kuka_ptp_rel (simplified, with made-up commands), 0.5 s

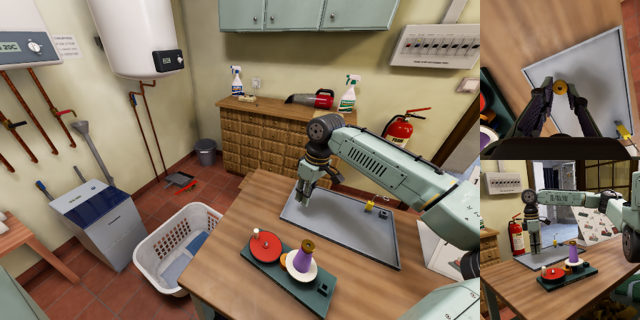R joints 46 102 -80 102 104 -97 -7, 714 61 914, 1 0 -100, 91 -41 1, 25. Torso joints 607. Base. Camera 233 43 1354, 72 40 -57, 49 -87 0

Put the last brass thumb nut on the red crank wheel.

PTP_REL {A1 3.49, A2 -0.62, A3 7.18, A4 16.70, A5 4.87, A6 -1.86, A7 -22.00}
GRIP(19.2)
